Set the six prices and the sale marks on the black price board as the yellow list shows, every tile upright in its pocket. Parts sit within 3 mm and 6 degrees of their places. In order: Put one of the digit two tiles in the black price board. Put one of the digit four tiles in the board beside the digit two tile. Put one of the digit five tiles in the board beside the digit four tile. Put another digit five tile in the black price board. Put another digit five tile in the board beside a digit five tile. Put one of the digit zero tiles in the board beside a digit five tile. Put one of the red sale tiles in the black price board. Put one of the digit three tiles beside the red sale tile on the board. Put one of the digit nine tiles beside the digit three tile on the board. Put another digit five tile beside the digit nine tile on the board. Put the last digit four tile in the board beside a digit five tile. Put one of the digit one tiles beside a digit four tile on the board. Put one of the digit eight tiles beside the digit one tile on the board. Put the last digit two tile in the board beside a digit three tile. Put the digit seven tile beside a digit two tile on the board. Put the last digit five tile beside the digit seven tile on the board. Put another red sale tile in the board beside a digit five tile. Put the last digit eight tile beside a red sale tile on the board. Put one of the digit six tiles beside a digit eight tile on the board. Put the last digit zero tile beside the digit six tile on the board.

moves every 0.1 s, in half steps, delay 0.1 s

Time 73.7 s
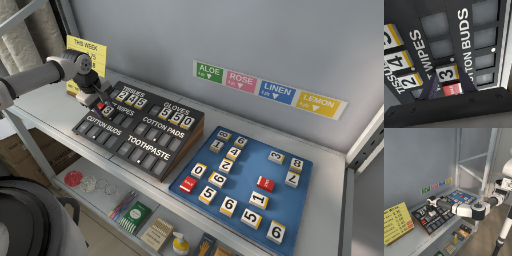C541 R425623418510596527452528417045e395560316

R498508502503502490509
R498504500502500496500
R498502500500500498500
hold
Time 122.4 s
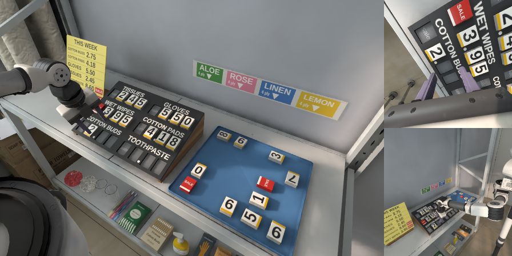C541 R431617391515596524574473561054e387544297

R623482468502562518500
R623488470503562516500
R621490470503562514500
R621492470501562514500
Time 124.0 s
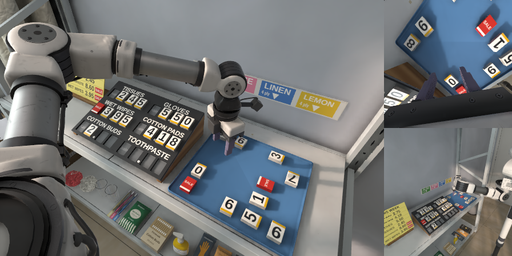C541 R537615367505600508537505407054e447539348

R625512474498564506500
R625512474498564506500
R623516474496564506500
R622522476496562504500
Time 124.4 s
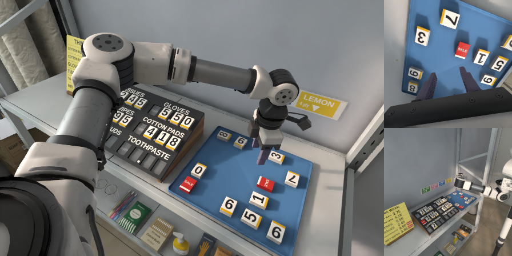C541 R563618361502600503490503401054e473545352

R616530478498560504500
R600540480498550502500
R578548484498540502500
R543546494498522500500
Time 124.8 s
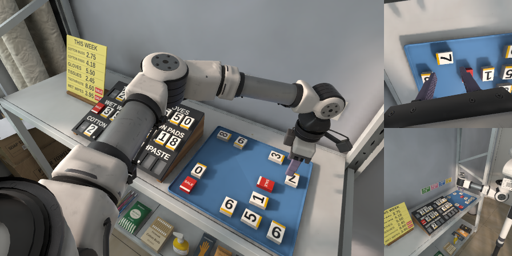C541 R585626356500600500454500411054e496553349

R516536497500508500500
R502518502
R500506500
R500500502500500498500
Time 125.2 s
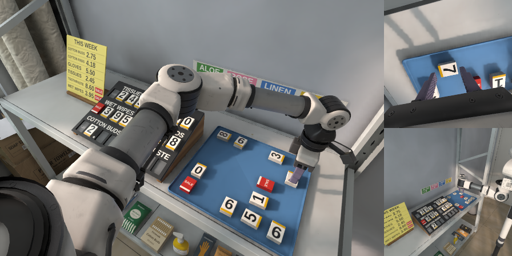C541 R587631356500600500451500413054e499556349

hold
R500502500
R498512498
R496524500
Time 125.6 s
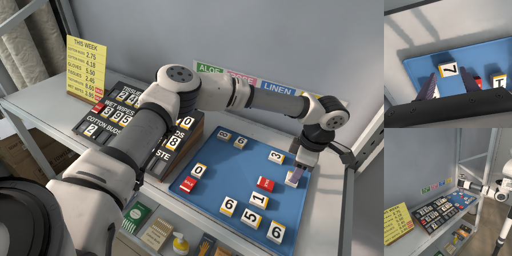C541 R587632356500600500451500413054e498557349

R496526500
R498522500500500500486
R500514500
R500508500
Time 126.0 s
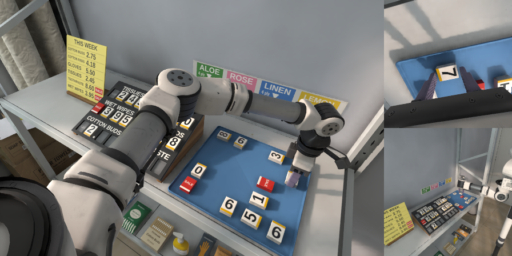C541 R586636356500600500451500413048e498559349

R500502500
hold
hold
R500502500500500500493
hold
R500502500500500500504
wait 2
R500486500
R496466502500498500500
